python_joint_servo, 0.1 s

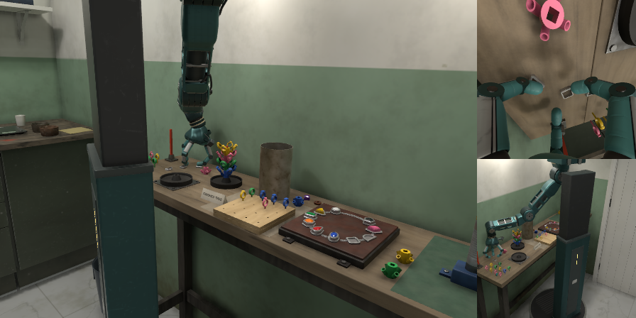R joints -76 36 48 -24 -86 -84, 203 471 865, -26 9 -96, -92 28 27, 50, tips 0 -33 138, 29 17 139, -29 17 138. Torso joints 791. Base. Camera -208 -783 1254, 43 86 -27, 90 -44 3
arm.servo_j([-1.328, 0.623, 0.845, -0.425, -1.493, -1.470])
arm.gripper.move(0.050)
arm.move_thumb(0.000, -0.033, 0.138)
arm.move_index(0.029, 0.017, 0.139)
arm.move_middle(-0.029, 0.017, 0.138)
torso.move(0.791)
base.move(0.000, 0.000, 0.000)

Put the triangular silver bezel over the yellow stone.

arm.servo_j([-1.348, 0.588, 0.899, -0.416, -1.523, -1.463])
arm.gripper.move(0.051)
arm.move_thumb(0.000, -0.034, 0.139)
arm.move_index(0.030, 0.017, 0.139)
arm.move_middle(-0.029, 0.017, 0.139)
